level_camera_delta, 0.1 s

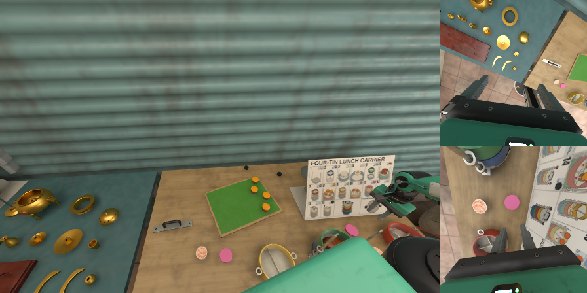R 648 653 342, 0 100 0, -37 0 93, 30. L -548 287 242, 0 100 0, 94 0 34, 110. Base. Head -20 40. Camera 789, 0 65 76, 100 0 0

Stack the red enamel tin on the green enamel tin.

R554521494501492500500 L500500500 B500500500 E500500
